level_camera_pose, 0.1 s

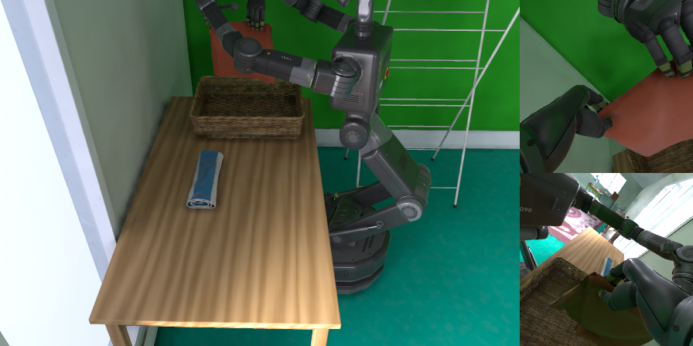R 1 677 1847, -1 98 -21, -3 -21 -98, 2, tips 17 42 122, 21 60 126, 4 57 125, -13 53 123, -28 54 110. L -181 677 1849, 1 94 34, -2 34 -94, 3, tips 18 -42 123, 21 -60 126, 5 -58 125, -13 -54 122, -28 -54 109. Base. Camera 1080, 0 62 78, 100 0 0
R500669712499598479497479402002t500500500i500500500m500500500r500500500l500500500 L455669712501594534498534406003t500500500i500500500m500500500r500500500l500500500 B500500500

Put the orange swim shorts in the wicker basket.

R500672714500598481497481402000t502526487i499480491m501492496r501498499 L455672714501594534498534406000t501474487i498520492m500508496r500502499l500499500
